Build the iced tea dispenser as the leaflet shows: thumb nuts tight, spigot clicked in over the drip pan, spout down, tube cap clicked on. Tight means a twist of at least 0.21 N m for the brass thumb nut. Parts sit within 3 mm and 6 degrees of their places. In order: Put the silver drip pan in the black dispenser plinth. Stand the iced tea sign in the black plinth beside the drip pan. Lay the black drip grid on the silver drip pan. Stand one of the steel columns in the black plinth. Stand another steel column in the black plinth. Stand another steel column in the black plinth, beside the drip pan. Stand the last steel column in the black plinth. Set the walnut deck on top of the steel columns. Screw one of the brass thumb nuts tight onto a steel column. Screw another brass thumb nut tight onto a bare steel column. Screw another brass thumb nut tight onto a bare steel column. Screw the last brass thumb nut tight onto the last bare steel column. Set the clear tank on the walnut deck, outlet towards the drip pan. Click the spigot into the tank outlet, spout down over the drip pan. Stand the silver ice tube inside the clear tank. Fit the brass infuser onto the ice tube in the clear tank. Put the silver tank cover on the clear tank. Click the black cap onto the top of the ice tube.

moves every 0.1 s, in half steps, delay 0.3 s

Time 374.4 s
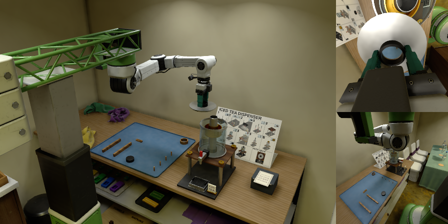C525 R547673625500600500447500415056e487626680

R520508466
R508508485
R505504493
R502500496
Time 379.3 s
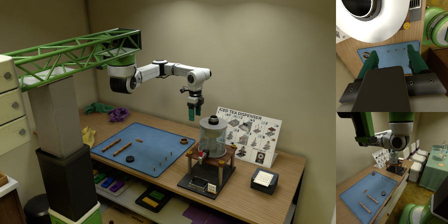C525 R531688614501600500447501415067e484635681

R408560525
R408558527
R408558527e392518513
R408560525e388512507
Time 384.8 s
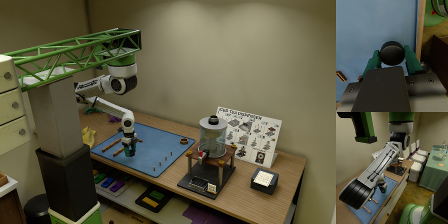C525 R436759641500600500447500415053e366656647

R588430474
R592436471e592570552
R594438469e609578550
R596438471e633558565
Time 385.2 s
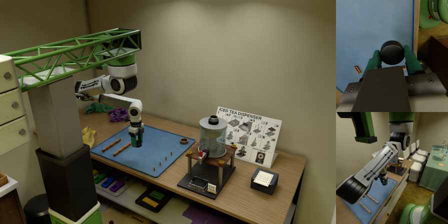C525 R450740637500600500447500415052e372658654

R596438471e659518586
R596438469e678480594
R594440469e685452583
R594440469e681430568
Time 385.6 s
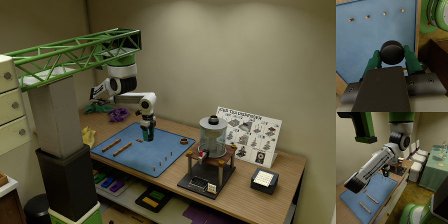C525 R469727632500600500448500415052e394671667

R596438469e668430545
R596438471e649448518
R594438471e634440506
R594438471e626438495
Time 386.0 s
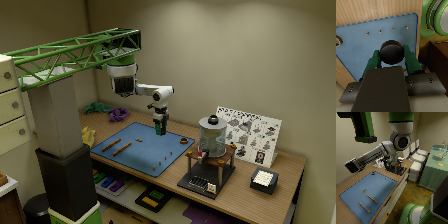C525 R488714626499600500447500415052e431663684

R594438471e615446484
R592440471
R592438471
R594438471
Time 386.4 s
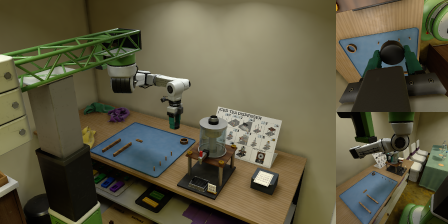C525 R508701620500600500447500415052e461650687

R592438471e583438468
R592440471e577420465
R594442471e572432458
R596448471e571456450
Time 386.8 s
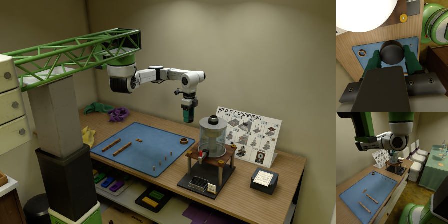C525 R528688614499600500447500415052e481642681

R592466473e562472453
R584486474
R557506483
R525520493
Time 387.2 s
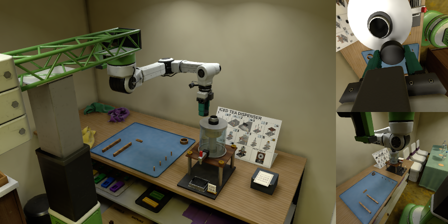C525 R548677609499600500447500415052e497628673

R506520499
R502512500
R500506500
R500504500
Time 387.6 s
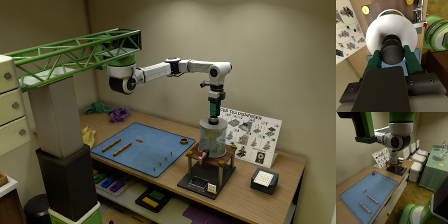C525 R560677605499600500447500415052e505628666

hold
hold
hold
R494500503
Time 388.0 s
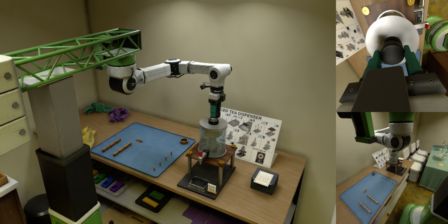C525 R560678605500600500447500415052e505629666

R489502507500500502500
R489502507
R494502503
R498504500
R498506500
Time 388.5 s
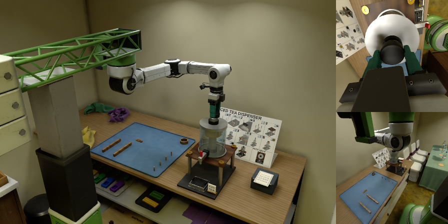C525 R559679606499600500447500415052e505629666

R500510500
R500512500
R500510500
R500506500
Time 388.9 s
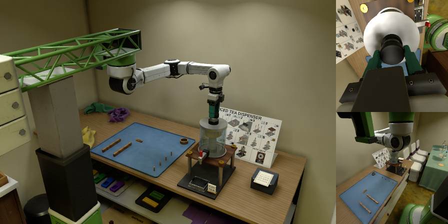C525 R558680606499600500447499415052e504630667

hold
hold
hold
R500504500
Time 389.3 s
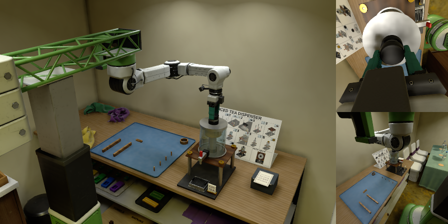C525 R558682606499600500447499415052e504631667

R500508500
R498512500
R498512500
R500516500
R500518500
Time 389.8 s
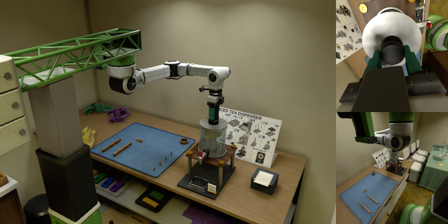C525 R559683606499600500447499415052e504632667

R500518500
R500516500
R500510500
R500502500
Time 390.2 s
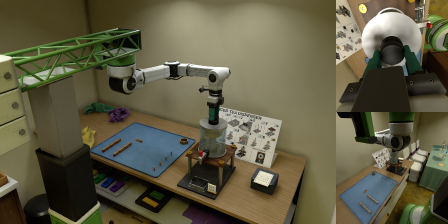C525 R559683606499600499447499415052e504632667

R498496500
R498492500
hold
R500492500
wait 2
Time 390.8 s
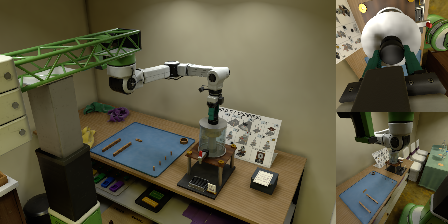C525 R558683606499600500447499415052e504632667

R500498500
R500500500e500496500
R500506500e500496500
R500506500
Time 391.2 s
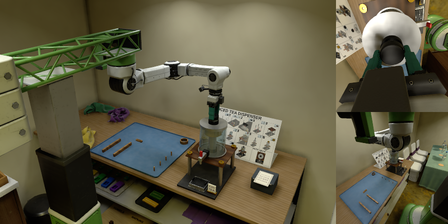C525 R558682606499600500447499415052e504632667

hold
hold
R498500500500500500515
hold
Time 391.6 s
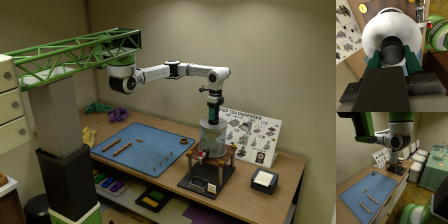C525 R559683606499600500447499415052e504631667

hold
hold
hold
hold
hold
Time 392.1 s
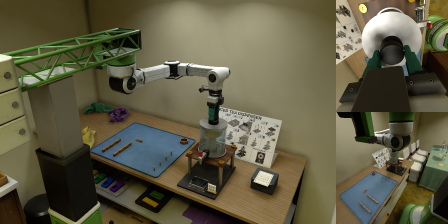C525 R558683606499600500447499415058e504632667

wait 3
R500476498
R496452500
R476430499
R448426498e482456516
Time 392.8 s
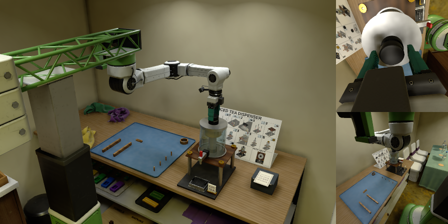C525 R558683606499600500447499415067e504632667

R418442496e466462530
R398466494e453454537
R396480495e451460534
R402488496e458478527
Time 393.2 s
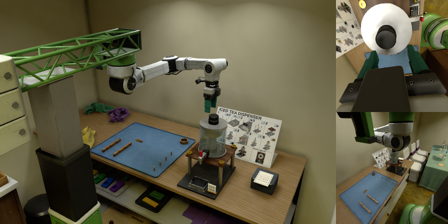C525 R551669606499600500447499415067e502625669

R424490497
R448492496
R474496497
hold
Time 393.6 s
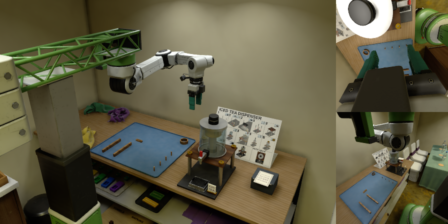C525 R531665604500600500447500415067e493618676

hold
R500500500
hold
hold
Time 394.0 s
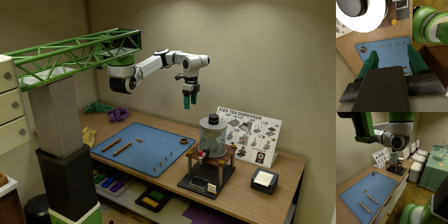C525 R526665604499600500447499415067e490617677

hold
hold
hold
hold
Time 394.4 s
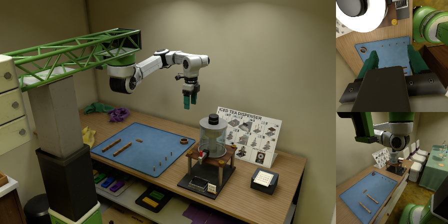C525 R526665604499600500447499415067e490618677

hold
hold
hold
hold
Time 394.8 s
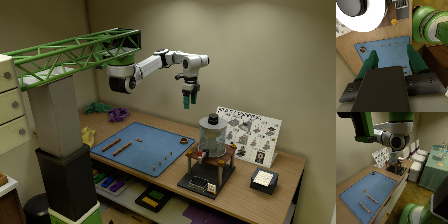C525 R526665604499600500447499415067e490618677

done
